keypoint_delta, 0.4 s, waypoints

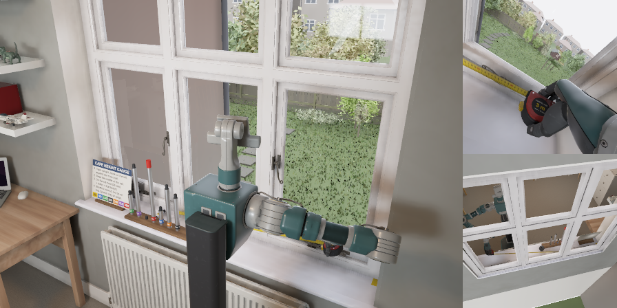R 428 1042 1424, 5 97 24, 52 -23 82, 70, tips 14 6 126, 21 94 127, 4 89 125, -12 91 122, -28 92 108. Base. Camera 1233, 0 39 92, 100 1 0

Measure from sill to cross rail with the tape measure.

R500527492500497519487503493t503529497i499493500m501490498r500500500
